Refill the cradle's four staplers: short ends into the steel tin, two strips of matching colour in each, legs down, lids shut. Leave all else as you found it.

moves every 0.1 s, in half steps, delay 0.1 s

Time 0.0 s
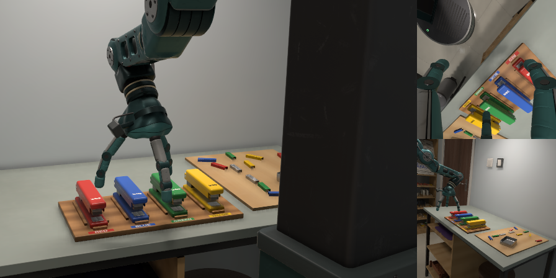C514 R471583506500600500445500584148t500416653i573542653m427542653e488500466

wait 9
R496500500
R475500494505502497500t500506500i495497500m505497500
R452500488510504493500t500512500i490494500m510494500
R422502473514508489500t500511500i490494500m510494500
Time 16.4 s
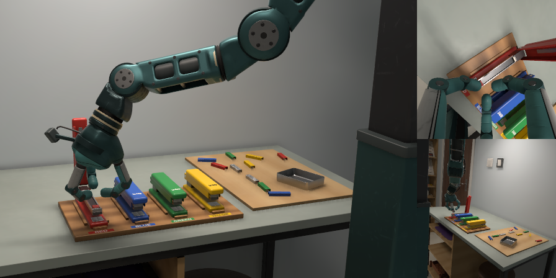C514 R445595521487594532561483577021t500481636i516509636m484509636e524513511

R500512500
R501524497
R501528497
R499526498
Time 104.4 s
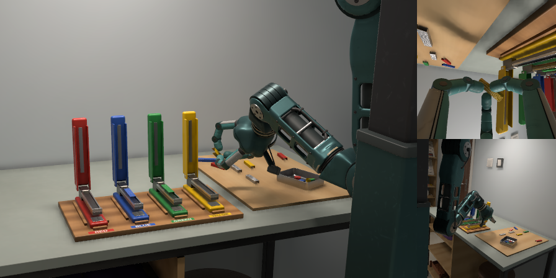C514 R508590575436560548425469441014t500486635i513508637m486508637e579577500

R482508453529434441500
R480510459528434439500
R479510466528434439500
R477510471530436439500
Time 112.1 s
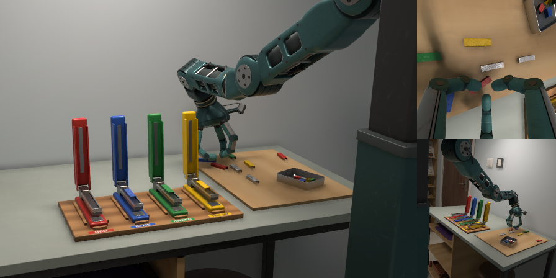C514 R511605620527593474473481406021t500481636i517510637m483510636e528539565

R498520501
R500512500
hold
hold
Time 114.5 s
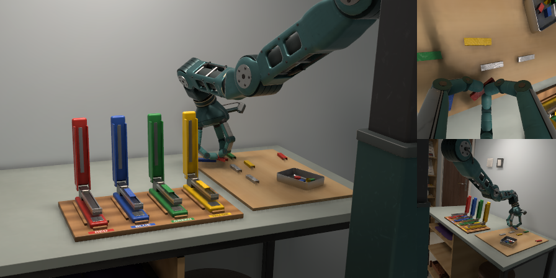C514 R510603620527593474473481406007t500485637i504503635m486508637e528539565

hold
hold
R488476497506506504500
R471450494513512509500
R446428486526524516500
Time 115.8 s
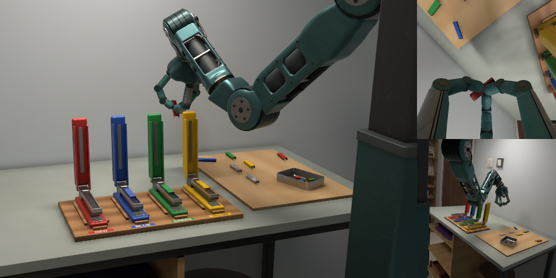C514 R478567605471592526435501424007t500485637i504503635m486508637e524555544

R442438426518520565500
R444448422508518567500
R447456419500518569500
R453466418491518569500
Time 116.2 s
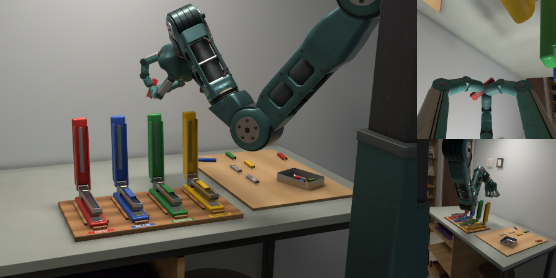C514 R465553590438564545428478434007t500485637i504503635m486508637e526561531

R459474420484518568500
R465484424475518563500
R469490426467518560500
R471498432461520557500
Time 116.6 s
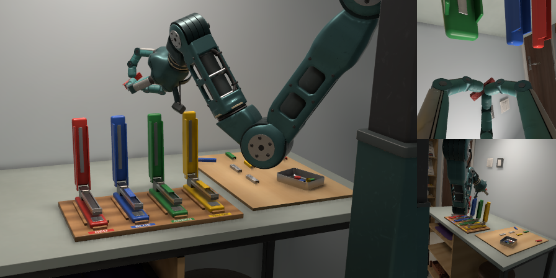C514 R455546573421534551441438448007t500485637i504503635m486508637e530567521

R476508436457520552500
R479516439452522548500
R481522443448524543500
R482530449442526537500
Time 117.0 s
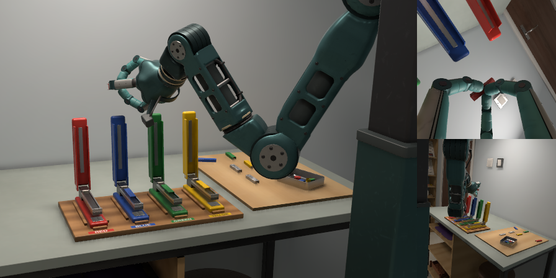C514 R449547558419518556466408480007t500485637i504503635m486508637e533569514

R481536451440526532500
R481540456439528525500
R483546460438530519500
R484552463438534515500
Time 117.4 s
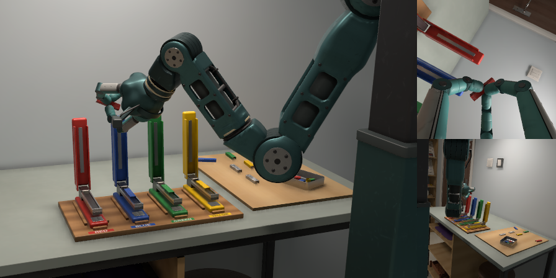C514 R445555548426525562490404526007t500485637i504503635m486508637e533569511

R485556465438536510500
R488556470439538507500
R488558475442540504500
R488560479443542501500
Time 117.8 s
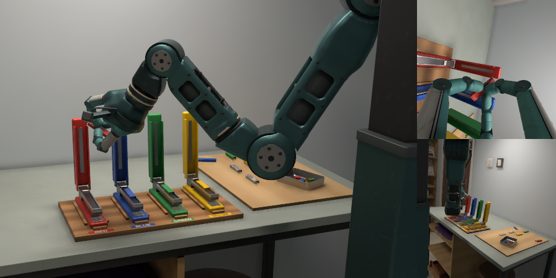C514 R442567540440548564510425566007t500485637i504503635m486508637e530568510

R489558483443542501500
R491560486444544499500
R491560486445546498500
R491560486447546497500
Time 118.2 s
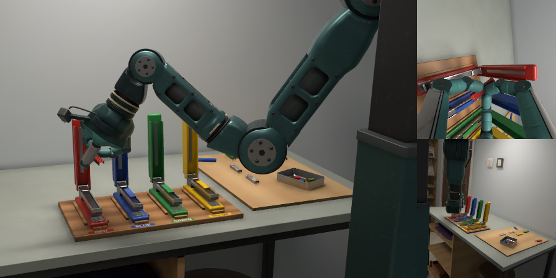C514 R440581536460573555535457583007t500485637i504503635m486508637e526565512

R492560488451544495500
R494558492461534497500
R497552495474524497500
R501532497487512500500
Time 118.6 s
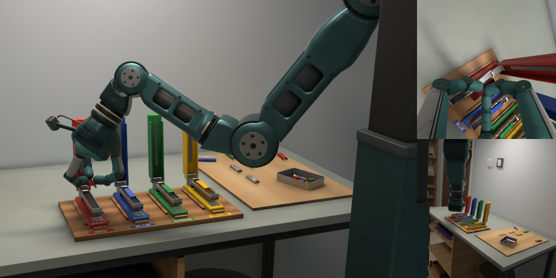C514 R439594533477590536560484578007t500485637i504503635m486508637e523563515

hold
R502500499500500500500
hold
hold
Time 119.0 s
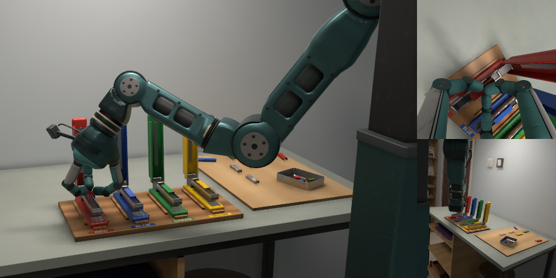C514 R439598532479593532565489575007t500485637i504503635m486508637e524564516

hold
hold
R500506500
R500512500
R500514500
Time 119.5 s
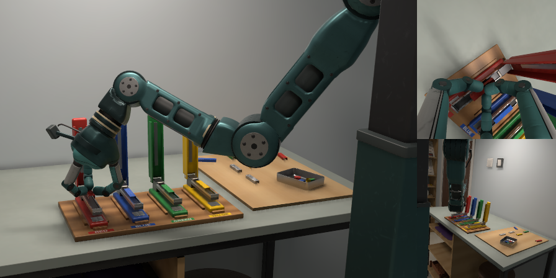C514 R439598532479593532565488575007t500485637i504503635m486508637e524564516

R501508502t500501499m503499498
R503504501
R504502503
R501502502505500491500
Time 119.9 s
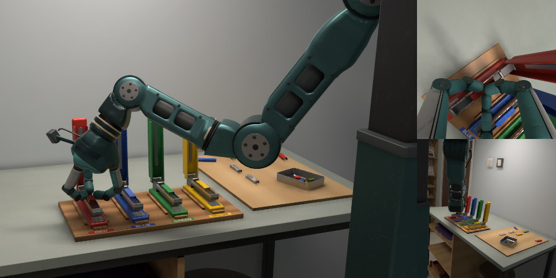C514 R439601532479593532565488576007t500485637i504503635m486508637e525564516

R497502499508500485500
R496502497505498488500
R499500498
hold
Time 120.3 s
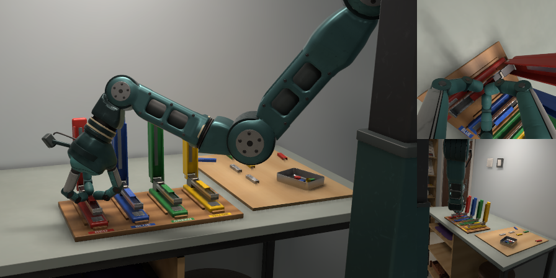C514 R439601533486593535563481575007t500484637i504503635m487508637e521562515

hold
hold
hold
Rt500501500m501500499
R500498500t500501500m501500500
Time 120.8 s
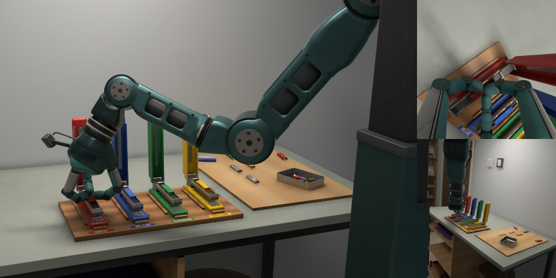C514 R439601533486593535563481575007t500484637i504503635m487508637e521562515

Rt500499500i501501500m499501500
R500494500t500498500i502501500m498501500
R502476499502500499500t500497500i503502500m497502500
R504452500505498502500t500495500i510506501m496502500
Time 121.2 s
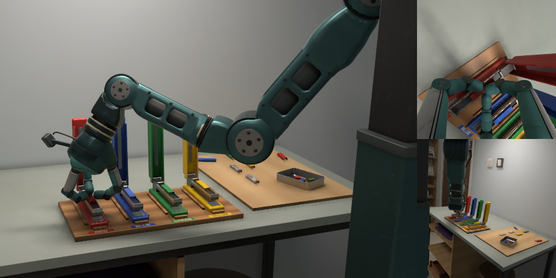C514 R440601533486593535563481576009t500483637i505503635m486508637e521562515

R516422510519492506500t500498499i510506501m498501500
R530398521529488510500i508505501
R543390534536488514500
R554392547538492515500
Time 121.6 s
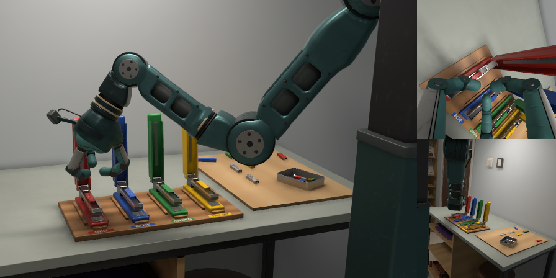C514 R442585535480587545560475576021t500480636i515509636m483510637e522563514

R560402564537498516500
R563412578534502515500
R561428593529506515500
R558442605524510513500
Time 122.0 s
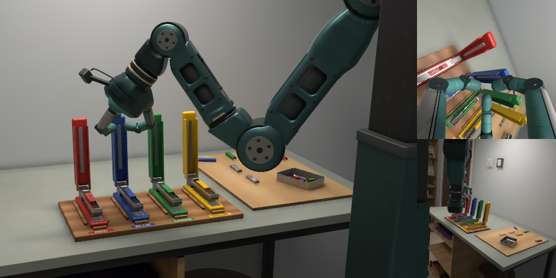C514 R454563548468570564561463570022t500480636i516509636m483510637e527566515

R554458616520512510500
R552474620518514505500
R551490622513514500500
R549504623508514494500
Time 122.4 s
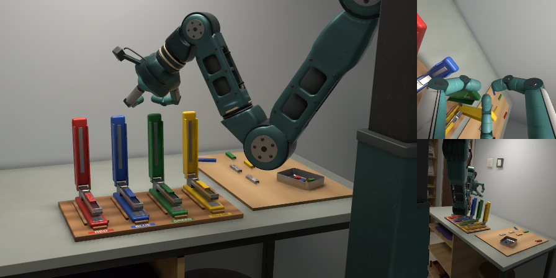C514 R466553572469556576569458559022t500480636i516509636m483510637e532567523

R550520620505512487500
R552536617499510480500
R556550611492506475500
R555558604487504473500
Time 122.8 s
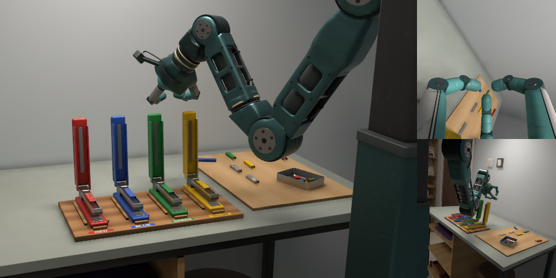C514 R477557598481556580570450552022t500480636i516509636m483510637e535565534

R557564599482502473500
R558570596478500477500
R561574593473498482500
R564576591470496488500
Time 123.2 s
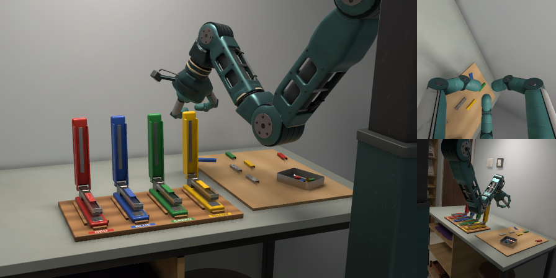C514 R490571620494569573560445558022t500480636i516509636m483510637e538561546

R568576589468498498500
R570574584468500507500
R569570573471502514500
R569566564474506519500
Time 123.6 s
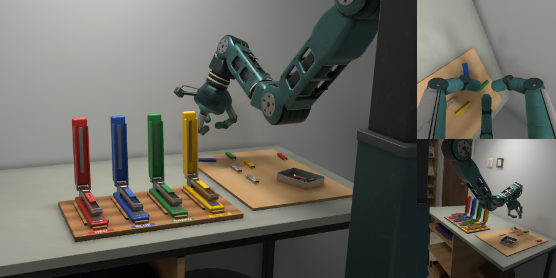C514 R504588638495584555558458570022t500480636i516509636m483510637e544552562

R559560547480508519500
R544556530487506515500
R524540513493504508500
R509518505
